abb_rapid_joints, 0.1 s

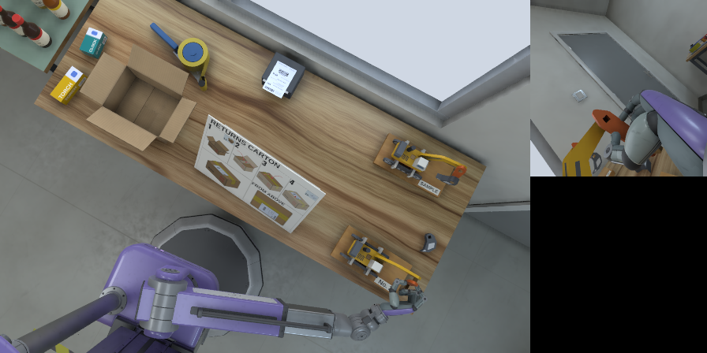R joints 77 77 139 119 -53 -39, 389 -672 165, 99 9 9, 7 -96 27, 7, tips 18 28 104, 18 66 105, 7 34 78, -8 30 70, -18 30 62. Torso joints 525. Base. Camera 387 -167 1416, 10 4 -99, 40 -92 1
MoveAbsJ [77.0,76.7,139.0,118.9,-52.9,-38.6], vmax, fine, tool0;
g_MoveTo 6.8;
Set_thumb [18.3,28.0,104.5];
Set_index [17.7,66.1,105.1];
Set_middle [6.7,33.6,78.2];
Set_ring [-8.4,29.6,70.0];
Set_little [-17.7,30.5,62.4];
Set_torso [525.0];
Set_base [0.0,0.0,0.0];

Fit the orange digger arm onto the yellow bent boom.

MoveAbsJ [76.5,76.8,141.3,119.2,-52.4,-38.8], vmax, fine, tool0;
g_MoveTo 2.8;
Set_thumb [18.1,30.0,102.8];
Set_index [18.0,62.5,103.9];
Set_middle [6.6,33.8,78.1];
Set_ring [-8.9,29.5,68.9];
Set_little [-17.0,30.7,63.4];
Set_base [0.2,0.1,0.0];
